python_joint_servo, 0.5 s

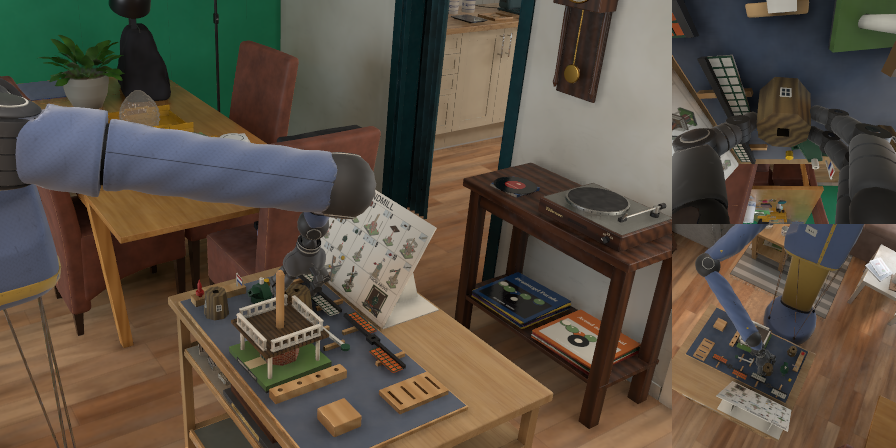R joints 79 26 -111 87 -45 -2 -20, 803 -5 70, 7 33 -94, -98 19 0, 62, tips 0 -43 176, 15 42 178, -15 41 178. Torso joints 925. Base. Camera -174 -1420 1126, 55 71 -44, 80 -60 4
arm.servo_j([1.387, 0.454, -1.937, 1.514, -0.786, -0.032, -0.356])
arm.gripper.move(0.062)
arm.move_thumb(0.000, -0.043, 0.176)
arm.move_index(0.015, 0.042, 0.178)
arm.move_middle(-0.015, 0.041, 0.178)
torso.move(0.925)
base.move(0.000, 0.000, 0.000)

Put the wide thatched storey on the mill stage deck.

arm.servo_j([1.466, 0.492, -1.905, 1.605, -0.855, -0.010, -0.312])
arm.gripper.move(0.047)
arm.move_thumb(0.000, -0.026, 0.173)
arm.move_index(0.015, 0.029, 0.176)
arm.move_middle(-0.015, 0.029, 0.176)
